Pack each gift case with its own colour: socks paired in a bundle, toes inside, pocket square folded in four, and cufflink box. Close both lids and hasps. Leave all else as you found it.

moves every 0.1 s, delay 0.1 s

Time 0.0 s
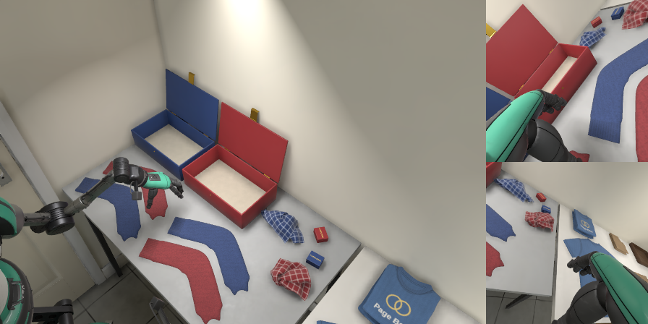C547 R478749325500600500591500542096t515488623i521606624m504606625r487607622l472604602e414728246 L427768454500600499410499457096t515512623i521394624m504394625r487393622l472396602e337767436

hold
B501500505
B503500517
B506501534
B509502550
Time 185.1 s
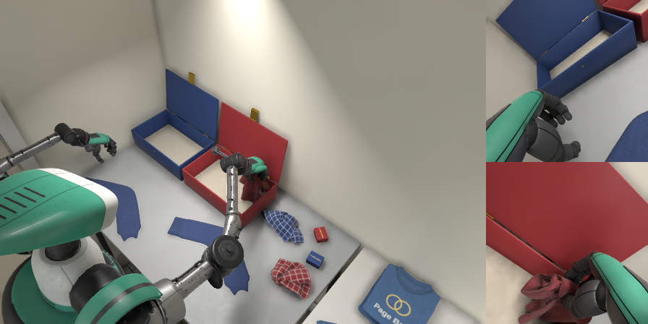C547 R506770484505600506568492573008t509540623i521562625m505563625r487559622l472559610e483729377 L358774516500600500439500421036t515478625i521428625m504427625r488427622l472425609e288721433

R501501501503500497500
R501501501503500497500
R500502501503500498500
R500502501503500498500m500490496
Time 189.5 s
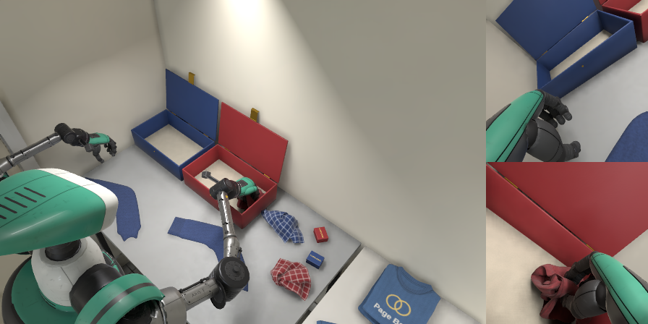C547 R499789476510599511567486573008t509540623i520562625m504563625r487559622l472559610e487741367 L358774516500600500439500421036t515478625i521428625m504427625r488427622l472425609e288722433

R498503498498500502500
R499503498498500502500
R499503498498500502500
R499503499498500502500
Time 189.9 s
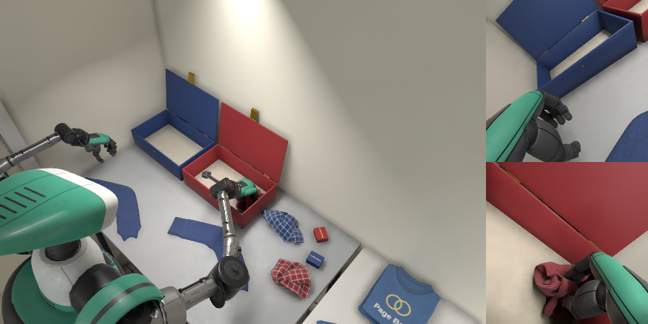C547 R498791475507600507568490573008t509540623i520562625m504563625r487559622l472559610e486741368 L358774516500600500439500421036t515478625i521428625m504427625r488427622l472425609e288722433

R499503498498500502500
hold
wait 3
Rt509526488i500485495m500493497r500497499l500502500
Rt507508496i500496498m500500499r500505500l500508500
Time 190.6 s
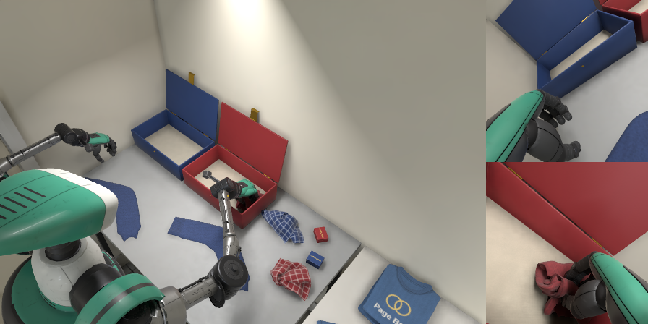C547 R497792474505600505568493573008t509539623i520562625m504563625r487559622l472559610e486741368 L358774516500600500439500421036t515478625i521428625m504427625r488427622l472425609e288722433

Rt506487501i500509500m500509500r501508499l500515500
Rt505480501i500513500m500512500r501513500l500511500
Rt503479500i500512500m499511500r500513500l501510500
Rt501487500i500509500m499508500r500508500l501506499
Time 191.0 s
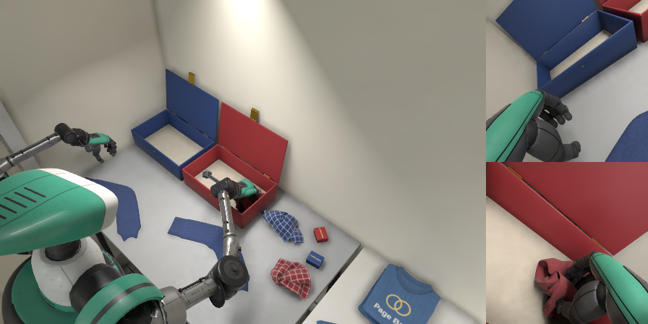C547 R497792474505600505568493573033t515524624i521572625m504573625r488570622l472572610e486741368 L358774516500600500439500421036t515478625i521428625m504427625r488427622l472425609e288722433

Rt500496500i500506500m500503500
Rt500501500m500500501
R501499501i500501500
Rm500498500
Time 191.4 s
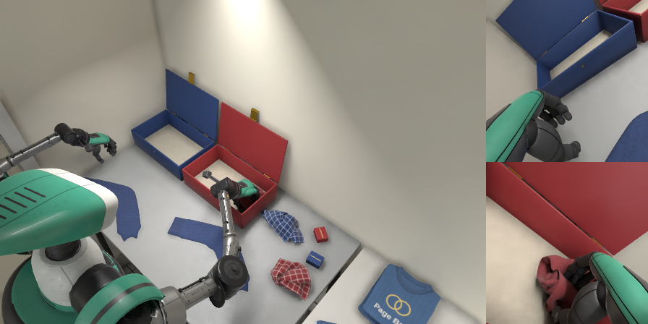C547 R497792474505600505568493573045t516517624i521579625m504577625r488576622l473578609e486741368 L358774516500600500439500421036t515478625i521428625m504427625r488427622l472425609e288722433

Ri500499501
Ri500497501
R500499500i500497500
Ri500497499
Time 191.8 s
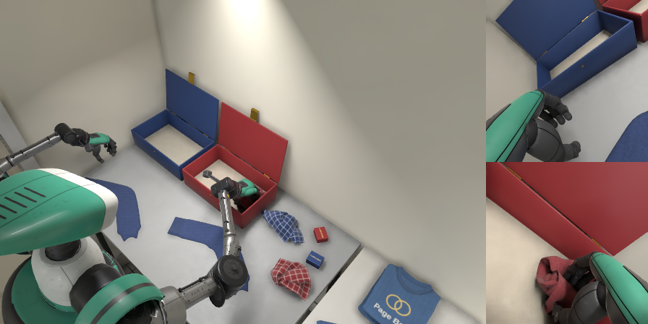C547 R498791475505600505568493573043t516518624i521577626m504575625r488576622l473578609e486741368 L358774516500600500439500421036t515478625i521428625m504427625r488427622l472425609e288722433

hold
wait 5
R500494500i500501500r500496500l500496500
R500489500t500507500i500497500m500498500r500495500l500495500
R501484500499500501500t499501500i500499500r500499500l500498500
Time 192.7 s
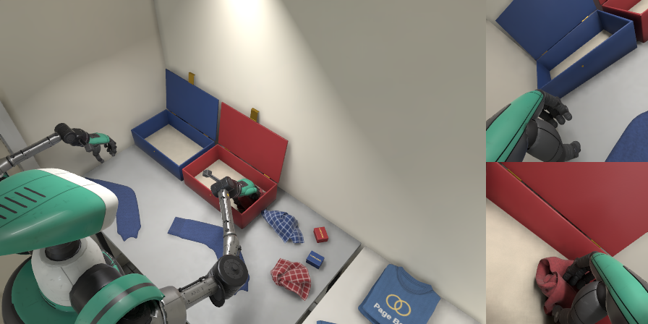C547 R498790475505600505568493573042t516518624i521575625m504575625r488574622l473575609e486741369 L358774516500600500439500421036t515478625i521428625m504427625r488427622l472425609e288722433

R500484500t500505500i500498500r500497500l500498500
R500481500t501515497i500492499m500496499r500496500l500497500
R500480500t502522495i500489498m500494499e505489501
R500478500499499501500t499495501i500501501m500500501r500503500l500502500
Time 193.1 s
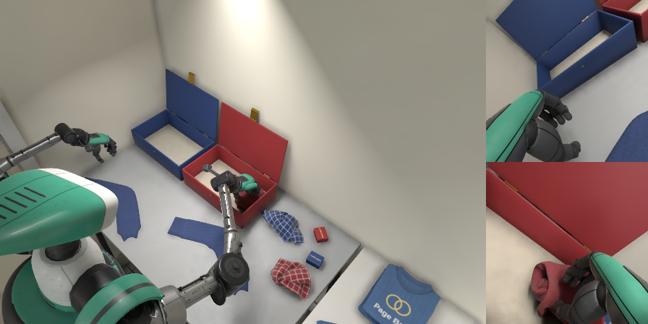C547 R498783475504600504568494573024t516530623i521569624m504571624r488569622l473572609e487738369 L358774516500600500439500421036t515478625i521428625m504427625r488427622l472425609e288722433

R500478500
R499478500m500503501
R499478500499499500500
R499479501 L499500499
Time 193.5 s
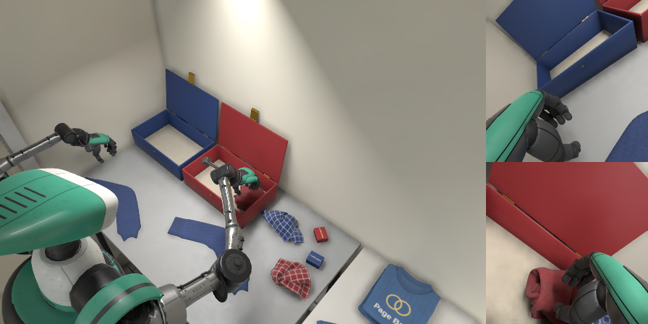C547 R497775475503600504567495574035t515522624i521572626m504572626r488573622l473574609e488734370 L358774516500600500439500421036t515478625i521428625m504427625r488427622l472425609e288722433

R499481501499498501500
R499483500
R498486499499498501500
R495489499499497500500 L499500499
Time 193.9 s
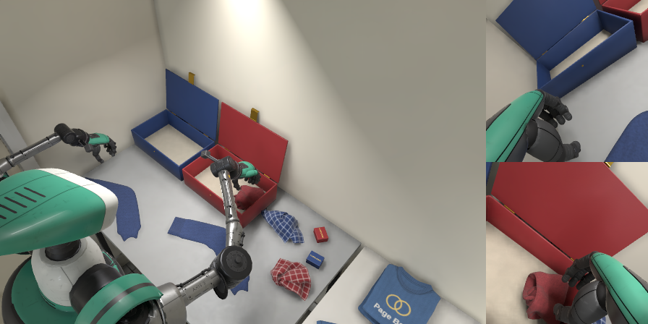C547 R497767475502600502565497576036t515521624i521572626m504572626r488573622l473574609e489731370 L357774516500600500439500421036t515478625i521428625m504427625r488427622l472425609e288722433

R490490498500496500500 L498500498
R484491495500494501500 L497500498
R479491493499493501500 L497500497500499500500
R473492491499492501500 L496501496
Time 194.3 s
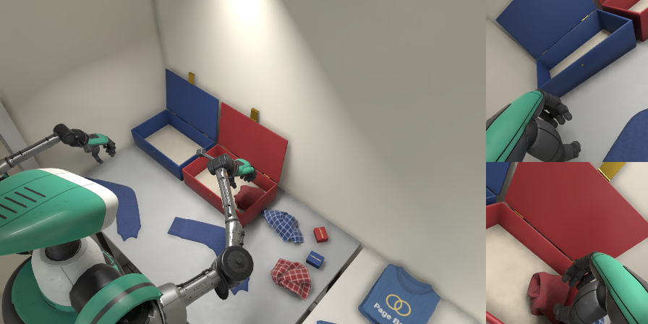C547 R492763474501600502560498580036t515521624i521572626m504572626r488573622l473574609e490730370 L357774515500600500439500421036t515478625i521428625m504427625r488427622l472425609e287722432

R468492490499490501500e504499496 L496501496500499500500
R464493488499489501500e504499495 L495502496500499500500
R462494488499489500500 L494502495
R460495487499488500500 L494502494500499500500
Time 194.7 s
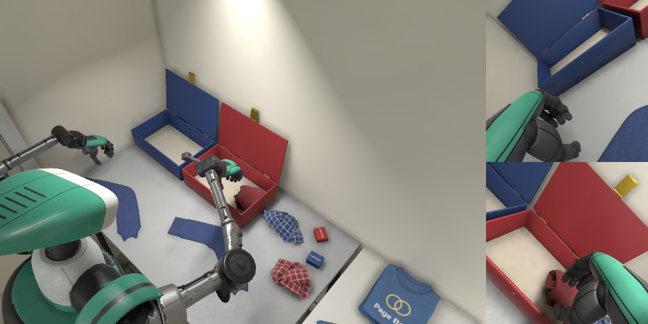C547 R479760470500600501549499587036t515521624i521572626m504572626r488573622l473574609e491730368 L355775514500600500440500420036t515478625i521428625m504427625r488427622l472425609e287722430

R460496486499488501500 L494502494500499500500
R461497487499488501500 L494502495500498500500
R462498487499489501500 L493502495
R463500488499489500500 L493502495
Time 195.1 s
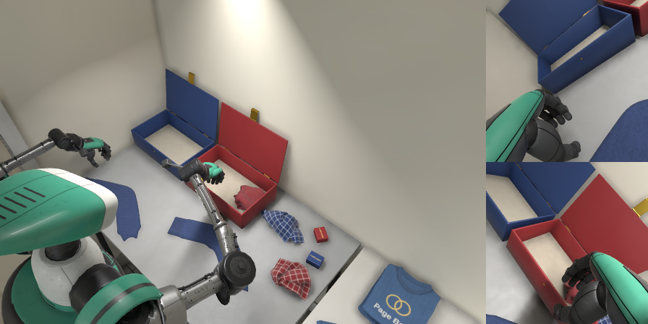C547 R463759465500600500534500594036t515521624i521572626m504572626r488573622l473574609e491732367 L352776511500600500442500419036t515478625i521428625m504427625r488427622l472425609e285723427

R464501488499489500500 L493503494500499500500
R463504488500489501500e498503502 L494503494
R463506487500489501500 L493504494500499501500
R463508486500489500500 L493504494500498500500
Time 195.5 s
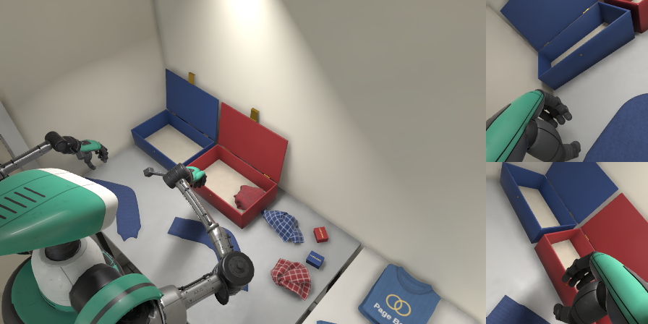C547 R448760460500600500519500598036t515521624i521572626m504572626r488573622l473574609e490734367 L350777509500600500442500418036t515478625i521428625m504427625r488427622l472425609e284724423

R463508486500489500500 L492503493
R462510486500489500500 L492504493500499500500e498505489
R463511487499489501500 L492504493500499500500
R464513487499489501500 L492504493
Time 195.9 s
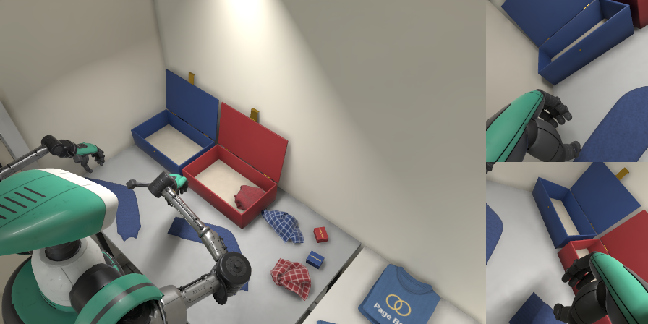C547 R433763454500600500504500600036t515521624i521572626m504572626r488573622l473574609e488736368 L346779507500600500444500417036t515478625i521428625m504427625r488427622l472425609e283725419

R465513488500490500500 L492505493500499500500
R466513488500491500500 L493505494500499500500
R467513488500491500500 L493505494
R470514489500492501500 L493505494
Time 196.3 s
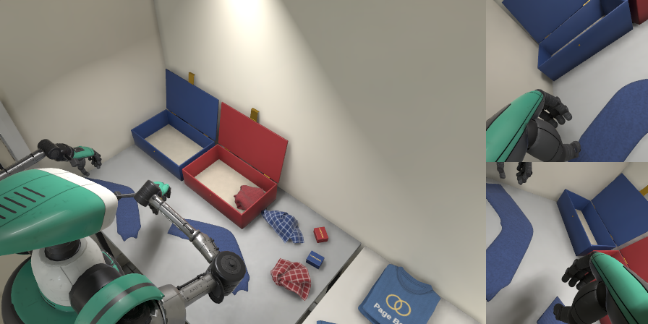C547 R419769450500600500490500600036t515521624i521572626m504572626r488573622l473574609e485740370 L343781504500600500445501416036t515478625i521428625m504427625r488427622l472425609e282725415

R471514490500493500500e492506506 L493505494500499500500
R474514491500494500500 L494505495
R475513491500494500500 L494506495
R478514492500495501500 L495506495
